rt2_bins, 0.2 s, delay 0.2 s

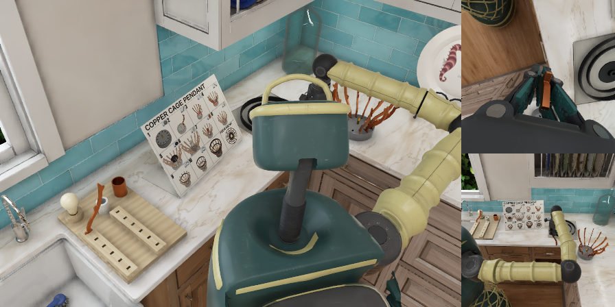R 689 -354 193, -1 5 -100, 100 3 -1, 5. Base. Camera -445 258 1143, 72 -19 -66, -24 -97 1

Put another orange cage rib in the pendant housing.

0 140 85 126 127 128 165 255 128 128 128
